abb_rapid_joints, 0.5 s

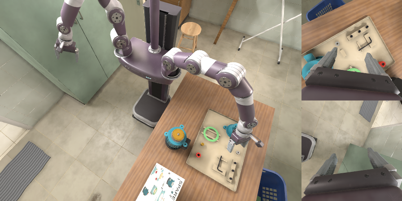R joints 43 -4 12 126 1 21 99, 323 -430 354, 32 -29 -90, 54 -73 42, 94. L joints 76 61 3 77 45 22 113, 256 736 138, 35 30 -89, 74 -67 7, 86. Torso joints 745. Base. Camera 598 372 1004, -37 -25 -89, -50 87 -3
T_ROB_R: MoveAbsJ [42.8,-4.5,12.4,126.3,0.8,20.5,98.7], vmax, fine, tool0;
T_ROB_R: g_MoveTo 94.0;
T_ROB_L: MoveAbsJ [76.3,61.0,2.6,77.3,45.0,22.5,113.0], vmax, fine, tool0;
T_ROB_L: g_MoveTo 86.2;
Set_torso [745.4];
Set_base [0.0,0.0,0.0];

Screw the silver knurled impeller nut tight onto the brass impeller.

T_ROB_R: MoveAbsJ [42.9,-4.4,12.4,126.2,0.7,20.4,98.8], vmax, fine, tool0;
T_ROB_L: MoveAbsJ [76.9,78.1,-2.7,61.9,32.8,15.3,134.3], vmax, fine, tool0;
Set_base [0.1,-0.1,0.0];
